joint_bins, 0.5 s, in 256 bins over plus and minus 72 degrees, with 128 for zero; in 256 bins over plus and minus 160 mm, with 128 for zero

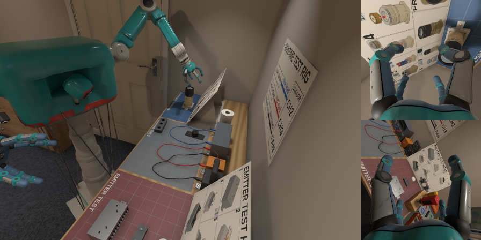R joints 26 76 -21 127 86 -30 80, 465 -224 311, 60 72 -34, 79 -60 12, 126, tips 0 -73 123, 72 0 123, 0 72 123, -72 0 123. L joints 23 135 -61 124 -113 33 -73, 283 657 228, 33 44 -83, -25 -81 -53, 89, tips 0 52 123, 51 0 123, 0 -51 123, -51 0 123. Torso joints 531. Base. Camera 911 -224 664, -52 63 -58, 74 67 5

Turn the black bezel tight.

128 128 128 128 128 128 128 255 128 128 128 128 128 128 128 128 128 128 128 128 138 116 123 141 66 157 171 181 128 128 128 128 128 128 128 128 128 128 128 128 128 128 128 128
